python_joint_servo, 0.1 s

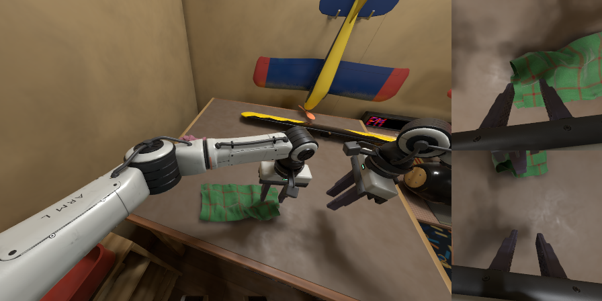R joints 90 80 -97 120 -88 78 -26, 375 -330 876, 3 14 -99, 91 -41 -2, 37. L joints 75 -17 -87 65 73 -91 -104, 404 -158 828, 2 1 -100, 9 100 1, 50. Torso joints 340. Base. Head 0 45. Camera 151 0 1312, 71 0 -71, 0 -100 0
right.servo_j([1.571, 1.391, -1.685, 2.090, -1.544, 1.359, -0.455])
right.gripper.move(0.037)
left.servo_j([1.309, -0.291, -1.519, 1.127, 1.265, -1.580, -1.818])
left.gripper.move(0.050)
torso.move(0.340)
base.move(0.000, 0.000, 0.000)
head.move(0.002, 0.786)

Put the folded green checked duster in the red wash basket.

left.servo_j([1.270, -0.289, -1.562, 1.132, 1.214, -1.534, -1.801])
head.move(0.005, 0.785)
